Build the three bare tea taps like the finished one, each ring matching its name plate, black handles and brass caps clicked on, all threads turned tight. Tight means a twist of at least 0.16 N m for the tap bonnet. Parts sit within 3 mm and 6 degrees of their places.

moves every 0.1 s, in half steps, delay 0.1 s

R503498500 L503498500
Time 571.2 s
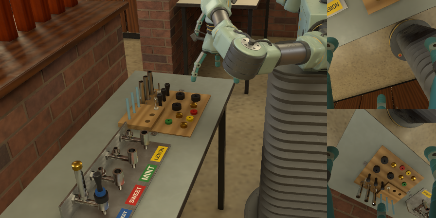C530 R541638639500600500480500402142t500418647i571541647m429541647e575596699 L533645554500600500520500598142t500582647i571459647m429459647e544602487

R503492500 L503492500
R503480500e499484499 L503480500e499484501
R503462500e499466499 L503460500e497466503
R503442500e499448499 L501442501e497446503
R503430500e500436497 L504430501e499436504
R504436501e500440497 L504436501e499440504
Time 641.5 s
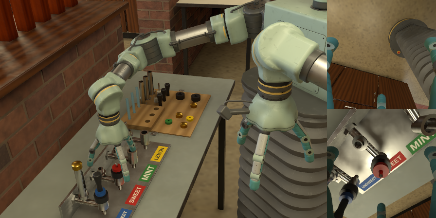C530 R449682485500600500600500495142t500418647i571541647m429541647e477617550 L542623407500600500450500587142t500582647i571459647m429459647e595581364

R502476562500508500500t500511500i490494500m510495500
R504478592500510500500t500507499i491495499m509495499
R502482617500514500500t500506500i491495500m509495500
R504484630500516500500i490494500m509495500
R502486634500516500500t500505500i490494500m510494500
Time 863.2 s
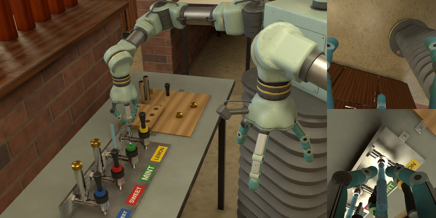C530 R453679542501600500597499478019t500482646i515509647m485509647e492604598 L541623407500600500450500587142t500582647i571459647m429459647e595581364

R517398535500496500500
R527410561500492500500
R537444592500490500500
R544480613500488500500
R549506623500486500500
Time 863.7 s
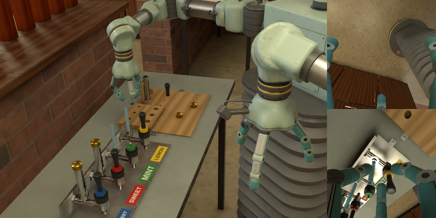C530 R457662553500600500598500482036t500474646i522513647m477513647e499598607 L542623407500600500450500587142t500582647i571459647m429459647e595581364

R552516626500486500500
R552518626500484500500
R550520624500486500500
R549522626500486500500e592502551
R547524625500486500500e590504544 Le499496501
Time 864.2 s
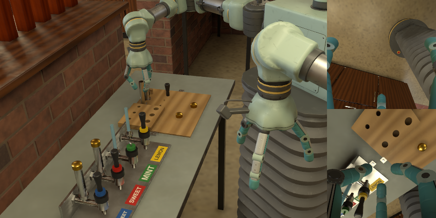C530 R467666580500600500600500493036t500474646i522513647m477513647e519597624 L542623407500600500450500587142t500582647i571459647m429459647e595581364

R549526626500486500500
R549526623500486500500
R550530624501486501500
R550532622501486501500
R550534622501486501500e566500518
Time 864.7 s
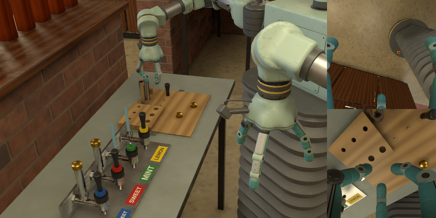C530 R476672607500600500600500503036t500474646i522513647m477513647e538597633 L542623407500600500450500587142t500582647i571459647m429459647e595580364

R549534620500486500500e556502514
R547538622500486500500e547506511
R546538618500486500500e537506507
R540546601501488501500e524512504 Le497502500
R530550576501490501500e513520501
